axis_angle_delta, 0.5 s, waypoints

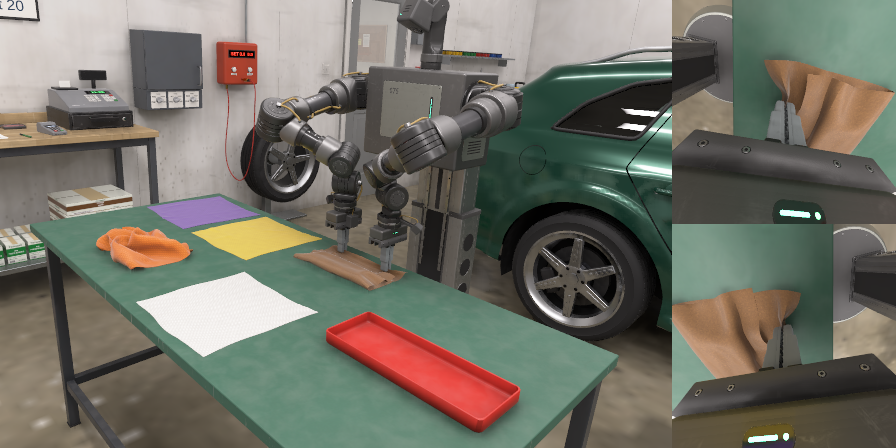R 308 -73 821, 1 0 -100, -100 -1 -1, 2. L 311 106 821, 0 0 -100, 100 -1 0, 2. Base. Camera 1383 982 1389, -67 -68 -31, -72 69 5

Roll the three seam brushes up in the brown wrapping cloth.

right position: 1.0 0.0 3.1; rotation: 0.99 0.13 -0.02 1.6; gripper: 0.0
left position: 0.8 0.0 3.1; rotation: -0.99 -0.10 0.03 1.7; gripper: 0.6
base: 0.0 0.0 0.0
